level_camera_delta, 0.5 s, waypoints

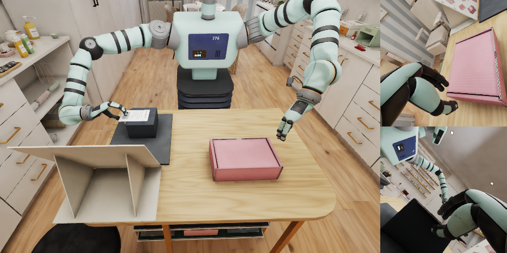R -275 478 649, 82 57 3, 57 -82 2, 21, tips 13 23 105, 18 56 105, 3 56 105. L 302 420 471, 0 100 0, 70 0 71, 30, tips 12 -18 104, 18 -61 105, 3 -61 105. Base. Camera 565, 0 64 77, 100 0 0

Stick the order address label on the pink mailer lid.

R503500500500500500482t500510500i500491500m500490500 L500500500500500500501t500500500m500499501 B500500500
